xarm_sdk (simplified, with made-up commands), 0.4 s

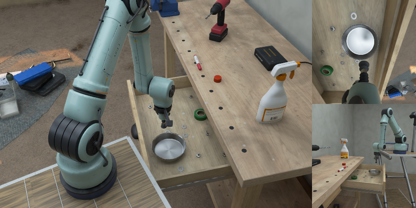R 424 -405 152, 0 1 -100, 0 100 1, 40. Camera -330 -39 1027, 68 -30 -67, -45 -89 -5
arm.set_servo_cartesian([424.1, -405.2, 152.3, 179.7, -0.1, -179.9])
arm.set_gripper_position(850)

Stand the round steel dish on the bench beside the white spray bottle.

arm.set_servo_cartesian([403.6, -420.8, 72.6, 180.0, -0.1, -180.0])
